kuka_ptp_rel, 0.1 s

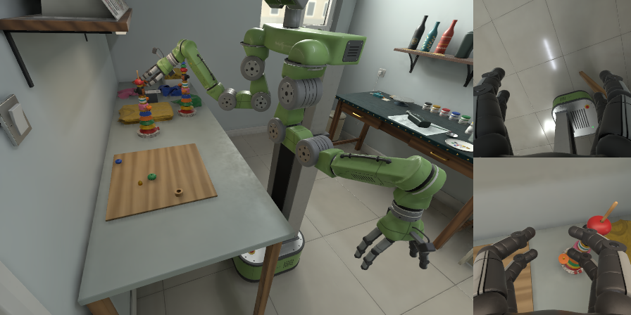R joints 28 -19 92 72 51 -111 115, 566 -384 347, 81 -14 -57, -17 -99 0, 45, tips 18 -30 146, 18 31 146, -18 31 146, -18 -31 146. L joints 96 -16 92 39 49 -133 111, 29 660 124, -2 19 -98, 93 -36 -9, 126, tips 18 74 147, 18 -74 147, -18 -74 147, -18 74 147. Torso joints 649. Base. Camera 556 833 664, -31 -77 -56, -94 35 4

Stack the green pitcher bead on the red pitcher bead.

R: PTP_REL {A1 -3.85, A2 -2.39, A3 -0.65, A4 2.52, A5 -3.76, A6 1.28, A7 1.51}
R: GRIP(43.7)
R: SET_thumb({thumb_x 0.0, thumb_y -2.9, thumb_z 0.6})
R: SET_index({index_x 0.0, index_y 2.8, index_z 1.6})
R: SET_middle({middle_x 0.0, middle_y 2.8, middle_z 1.6})
R: SET_ring({ring_x 0.0, ring_y -2.8, ring_z 1.6})
